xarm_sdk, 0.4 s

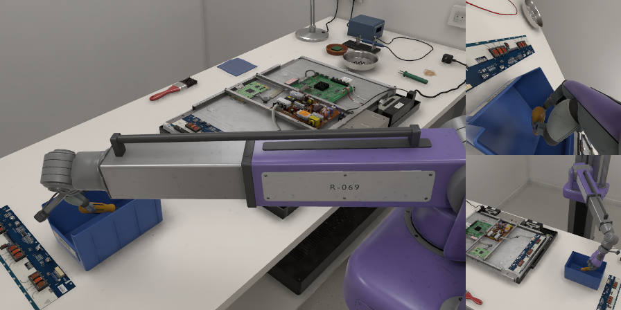R 723 359 915, -3 -39 -92, 100 2 -5, 3, tips 15 29 122, 16 61 122, 7 33 70, -8 29 64, -18 31 56. Camera -45 626 1596, 57 -56 -59, -71 -70 -2
arm.set_servo_cartesian([723.2, 359.4, 914.9, -177.2, 22.7, 92.3])
arm.set_gripper_position(27)
arm.move_thumb(14.9, 29.0, 121.5)
arm.move_index(15.9, 61.3, 122.1)
arm.move_middle(6.9, 32.7, 70.0)
arm.move_ring(-8.0, 28.6, 63.7)
arm.move_little(-17.6, 30.7, 56.5)

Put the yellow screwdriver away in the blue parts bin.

arm.set_servo_cartesian([724.0, 383.4, 870.1, -176.8, 18.2, 91.4])
arm.set_gripper_position(0)
arm.move_thumb(19.4, 61.0, 106.5)
arm.move_index(22.0, 29.3, 109.1)
arm.move_middle(6.8, 32.7, 70.5)
arm.move_ring(-7.7, 28.9, 63.8)
arm.move_little(-16.9, 30.7, 56.7)
